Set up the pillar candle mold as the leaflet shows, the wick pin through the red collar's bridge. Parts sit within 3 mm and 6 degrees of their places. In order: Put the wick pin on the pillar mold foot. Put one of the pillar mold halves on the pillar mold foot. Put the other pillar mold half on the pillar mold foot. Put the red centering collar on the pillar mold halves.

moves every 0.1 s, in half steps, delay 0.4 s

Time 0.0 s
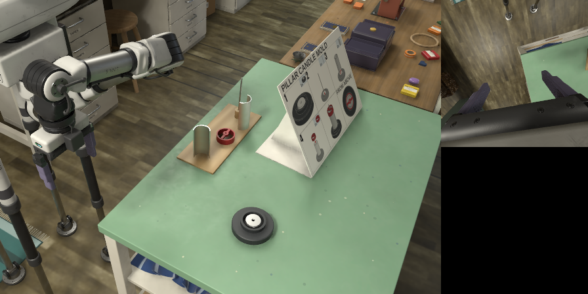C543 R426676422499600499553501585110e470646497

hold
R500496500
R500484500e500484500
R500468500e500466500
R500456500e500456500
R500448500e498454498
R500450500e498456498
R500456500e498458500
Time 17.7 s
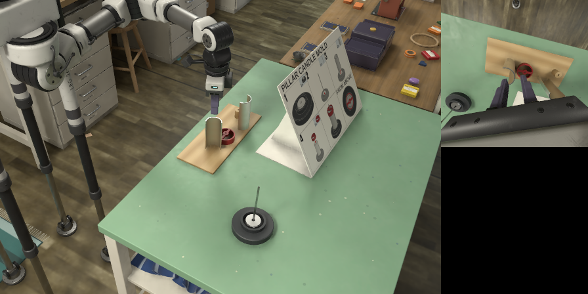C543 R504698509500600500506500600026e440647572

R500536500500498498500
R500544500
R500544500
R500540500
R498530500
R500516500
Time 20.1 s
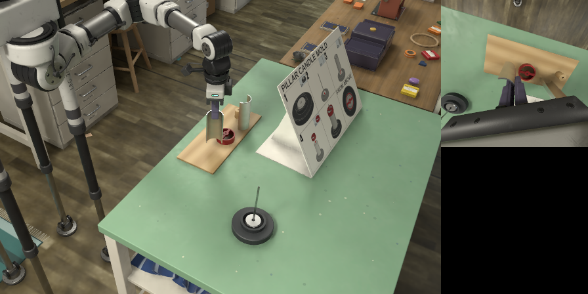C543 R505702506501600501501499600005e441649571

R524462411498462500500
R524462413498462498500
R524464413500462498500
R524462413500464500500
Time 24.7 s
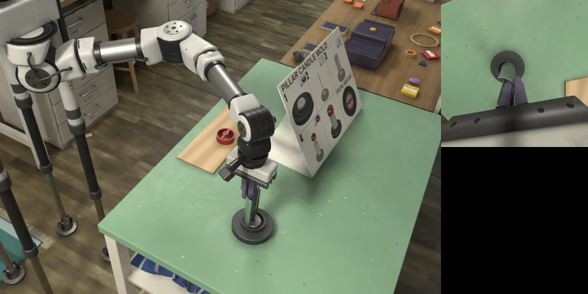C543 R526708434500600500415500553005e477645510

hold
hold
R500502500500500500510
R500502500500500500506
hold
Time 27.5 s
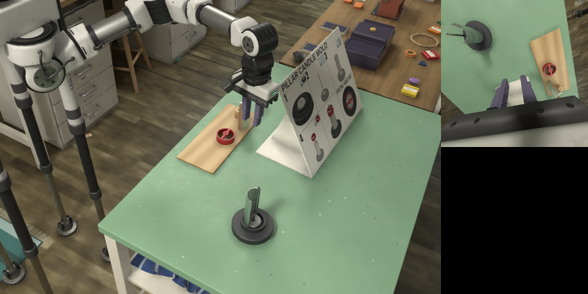C543 R528681478500600500426500567026e464633541

R505500604502514500500
R504514600502514500500
R504538588500510502500
R504562574500508502500
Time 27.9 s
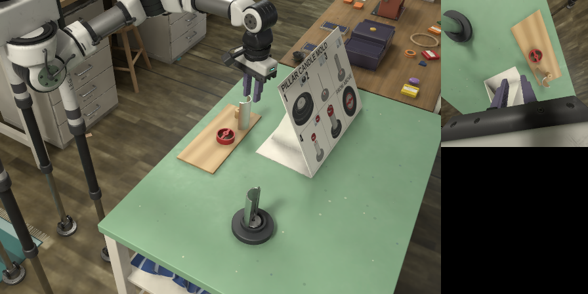C543 R528678500500600499432500573026e457634553

R503576548
R501574524
R500558508
R500538504
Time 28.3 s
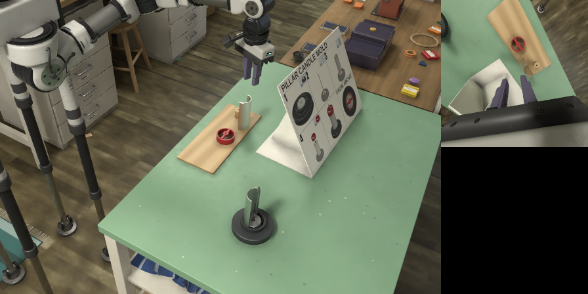C543 R529682522500600500439500579026e450637561

R500518502
R500506500
hold
hold
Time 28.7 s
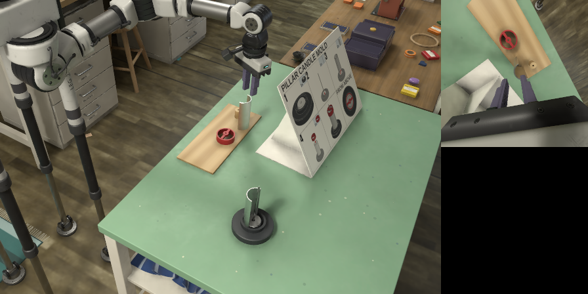C543 R530697529499600500441499581026e448645565

R502506502500486498500
R502512502500472498500
R502514502500468500500
R502514502500468500500
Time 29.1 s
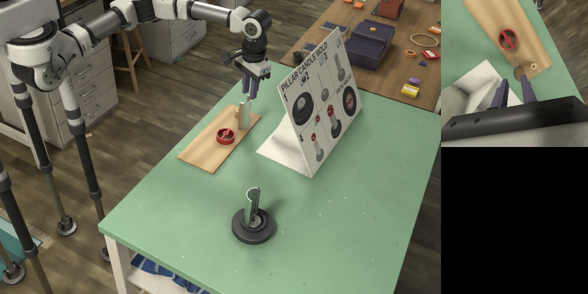C543 R530699529499600500441499580026e448646566

R502516502500470498500
R502518504500476498500
R502526502500486500500
R502534500
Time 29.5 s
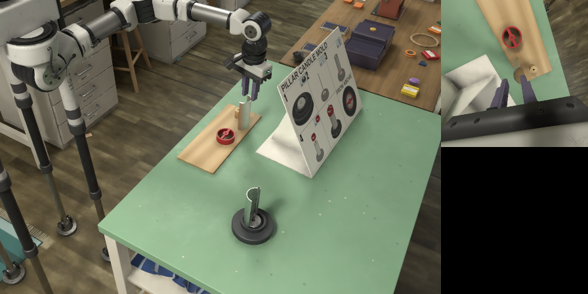C543 R530702529500600500424500565026e448647566

R502534500
R500528500
R500516500
hold
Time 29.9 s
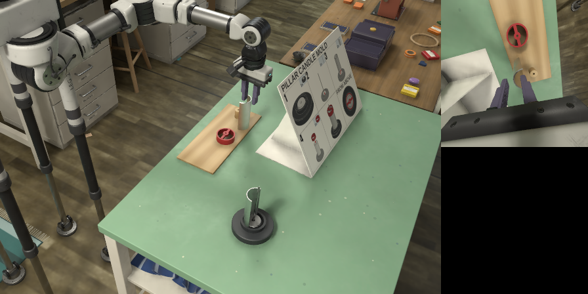C543 R530706530500600500417500556026e448648566

hold
hold
R500500500500500500474
hold
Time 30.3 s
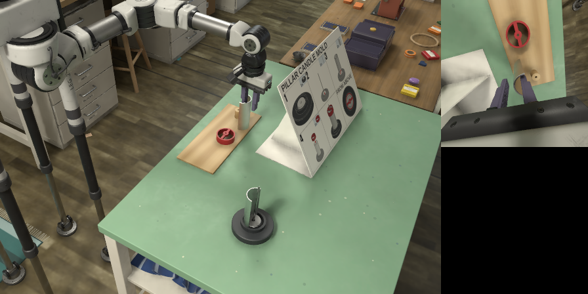C543 R531711530500600500417500556026e448651566

hold
hold
hold
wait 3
R500488500
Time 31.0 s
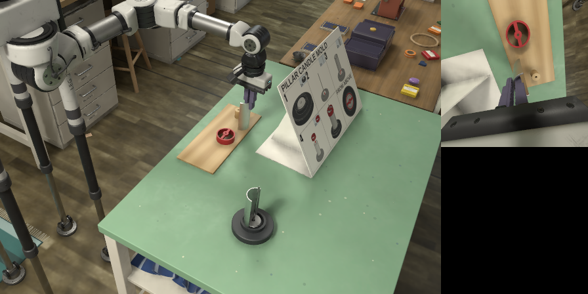C543 R531711530500600500417500556005e448651566

R500468500
R500442498
R498418496
R500406486
R501402476
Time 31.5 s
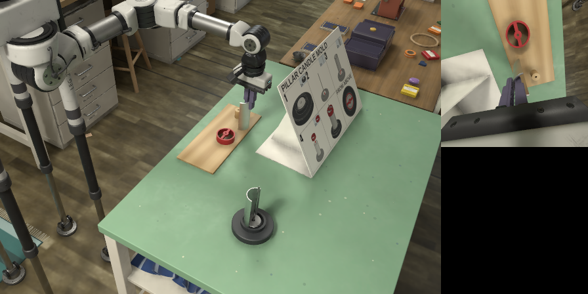C543 R531710530500600500417500556005e448649566

R503404460
R503412444
R502424430
R504440416500498500500
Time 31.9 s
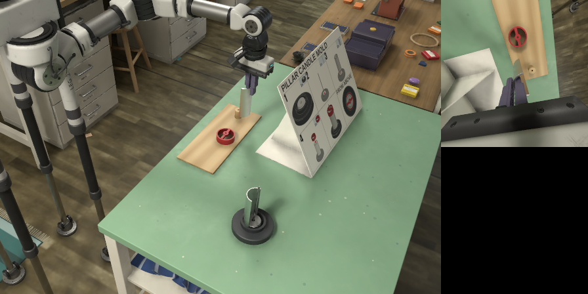C543 R530695529501600500417500556005e448643565

R506456406
R508470400
R505482396
R505492394
